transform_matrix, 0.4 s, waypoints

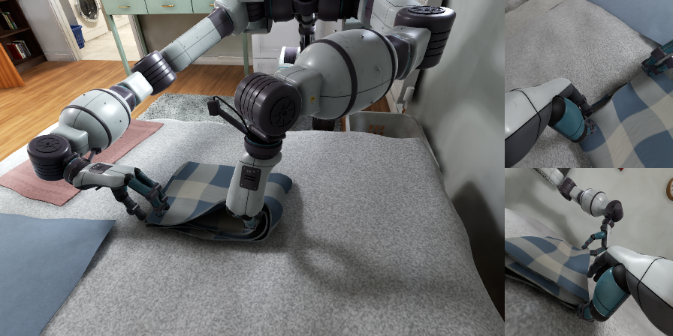R 964 -297 47, 11 52 -85, 6 85 53, 66, tips 22 14 153, 30 101 154, 6 102 155. L 947 -48 93, -49 -6 -87, -87 9 48, 1, tips 23 -46 152, 30 -67 154, 6 -68 153. Camera 1357 73 544, -75 -20 -63, -22 97 -5
right matrix: -0.992 0.057 0.109 0.964 0.106 0.846 0.522 -0.297 -0.063 0.530 -0.846 0.047; gripper: 0.066; thumb: 0.022 0.014 0.153; index: 0.030 0.101 0.154; middle: 0.006 0.102 0.155
left matrix: -0.051 -0.870 -0.491 0.947 -0.994 0.091 -0.058 -0.048 0.095 0.485 -0.869 0.093; gripper: 0.001; thumb: 0.023 -0.046 0.152; index: 0.030 -0.067 0.154; middle: 0.006 -0.068 0.153

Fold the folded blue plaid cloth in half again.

right matrix: -0.992 0.057 0.109 0.965 0.106 0.846 0.522 -0.297 -0.063 0.530 -0.846 0.047; gripper: 0.067; index: 0.030 0.100 0.154
left matrix: -0.044 -0.884 -0.465 0.949 -0.999 0.052 -0.004 -0.043 0.028 0.465 -0.885 0.076; gripper: 0.000; thumb: 0.024 -0.059 0.147; index: 0.030 -0.057 0.150; middle: 0.006 -0.065 0.152
